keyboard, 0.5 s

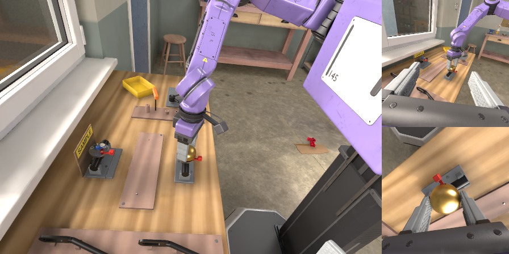R 36 447 446, 0 100 0, -39 0 -92, 56. L 140 243 71, -43 11 90, 90 5 43, 94. Camera 1272, 7 63 78, 99 -11 0

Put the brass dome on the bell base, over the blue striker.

R> f2 e16 x10
